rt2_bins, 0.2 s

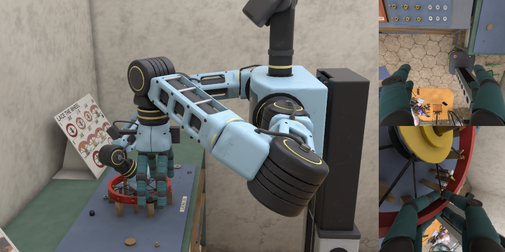R 405 -120 85, -56 -39 -73, -55 -47 69, 2, tips 19 -10 130, 19 9 130, -19 8 130, -19 -7 129. L 331 341 334, 0 0 -100, 0 -100 0, 112, tips 19 66 131, 19 -66 131, -19 -66 131, -19 66 131. Base. Camera 202 1058 683, 8 -95 -30, -100 -8 -2

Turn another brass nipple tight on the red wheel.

0 128 128 128 128 128 128 254 128 129 127 128 127 128 128 127 128 128 130 128 128 128 128 128 128 128 0 128 128 128 128 128 128 128 128 128 128 128 128 128 128 128
